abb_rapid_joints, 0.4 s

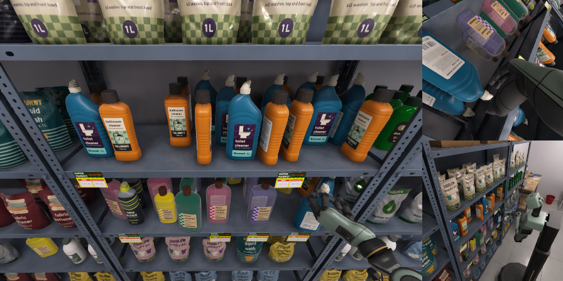R joints 67 22 104 87 -83 -145, 526 -421 1023, 93 -37 4, 37 93 0, 50, tips 20 22 149, 31 91 150, 8 91 150, -13 48 79. Torso joints 509. Base. Head 0 31. Camera 120 0 1513, 85 0 -52, 0 -100 0
MoveAbsJ [67.5,22.3,104.1,87.1,-83.1,-144.7], vmax, fine, tool0;
g_MoveTo 50.1;
Set_thumb [19.8,21.7,148.6];
Set_index [30.6,90.8,150.2];
Set_middle [8.1,91.0,149.6];
Set_ring [-13.4,48.4,79.2];
Set_torso [509.4];
Set_base [0.0,0.0,0.0];
Set_head [0.0,31.5];

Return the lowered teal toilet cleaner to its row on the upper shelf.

MoveAbsJ [64.6,24.7,99.8,85.6,-80.5,-146.4], vmax, fine, tool0;
g_MoveTo 39.3;
Set_thumb [19.9,28.2,148.6];
Set_index [30.5,83.1,150.2];
Set_middle [8.1,84.4,149.6];
Set_ring [-13.4,48.0,78.6];
